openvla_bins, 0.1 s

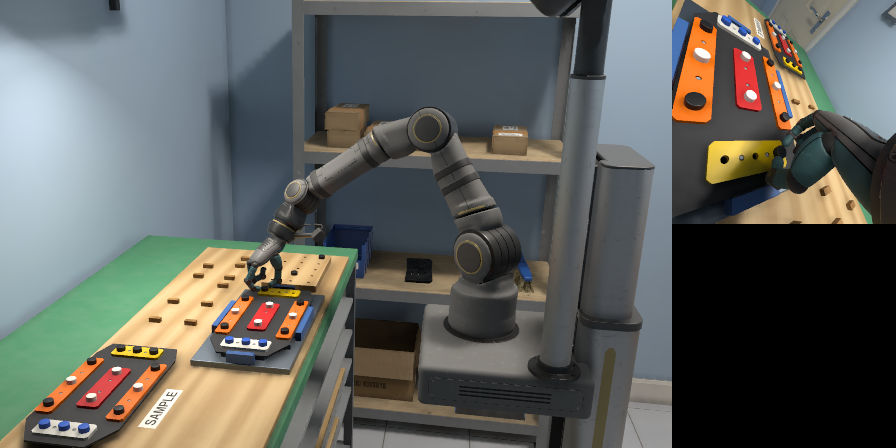R -154 141 1452, -1 96 30, -82 16 -55, 10, tips 15 23 91, 15 54 92, 6 37 56. Base. Camera 608, 1 -96 -30

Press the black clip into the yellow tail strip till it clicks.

128 126 127 128 128 128 17 128 130 128 128 124 128 127 127 132 128 128 128
